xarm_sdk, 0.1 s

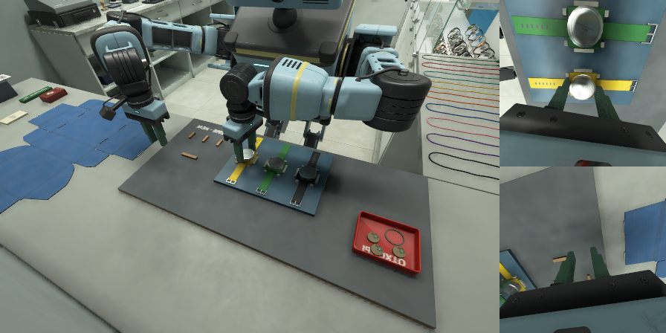R 532 -226 88, 0 1 -100, 0 -100 -1, 29. L 445 12 50, 0 0 -100, 99 -17 0, 46. Base. Camera 869 262 493, -61 -35 -71, -45 89 -5
right.set_servo_cartesian([532.3, -226.1, 88.2, -179.6, 0.1, 0.2])
right.set_gripper_position(226)
left.set_servo_cartesian([444.5, 12.2, 49.5, -179.8, -0.2, 80.1])
left.set_gripper_position(355)
base.move(0.0, 0.0, 0.0)

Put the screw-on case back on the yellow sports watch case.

left.set_servo_cartesian([444.5, 12.2, 46.5, -179.8, -0.2, 68.6])
left.set_gripper_position(279)
base.move(-0.2, -0.2, 0.0)
